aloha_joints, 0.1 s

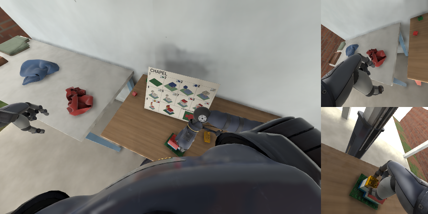R joints -9 55 -34 133 72 -78 -77, 180 -173 92, -1 0 -100, -57 82 0, 15, tips 15 26 124, 15 67 125, 7 45 63, -10 43 56, -22 42 51. L joints -7 58 26 137 58 -92 27, 398 369 318, 0 1 -100, -100 0 0, 40, tips 15 -9 124, 15 -84 126, 6 -43 74, -10 -40 66, -21 -39 59. Torso joints 811. Base. Head -17 60. Camera 114 -20 706, 48 -15 -87, -29 -96 0
[-0.122, 1.010, 0.456, 2.387, 1.018, -1.611, 0.471, 0.41, 0.015, -0.009, 0.124, 0.015, -0.084, 0.126, 0.006, -0.043, 0.074, -0.010, -0.040, 0.066, -0.021, -0.039, 0.059, -0.149, 0.966, -0.597, 2.326, 1.261, -1.356, -1.338, 0.15, 0.015, 0.026, 0.124, 0.015, 0.067, 0.125, 0.007, 0.045, 0.063, -0.010, 0.043, 0.056, -0.022, 0.042, 0.051, 0.811, 0.000, 0.000, 0.000, -0.299, 1.049]

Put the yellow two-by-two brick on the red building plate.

[-0.122, 1.010, 0.456, 2.388, 1.018, -1.611, 0.471, 0.41, 0.015, -0.009, 0.125, 0.015, -0.085, 0.126, 0.006, -0.043, 0.074, -0.010, -0.040, 0.065, -0.021, -0.039, 0.058, -0.151, 0.962, -0.602, 2.315, 1.256, -1.350, -1.348, 0.01, 0.016, 0.043, 0.119, 0.017, 0.050, 0.120, 0.007, 0.045, 0.064, -0.010, 0.044, 0.055, -0.021, 0.042, 0.051, 0.811, 0.000, 0.000, 0.000, -0.296, 1.048]
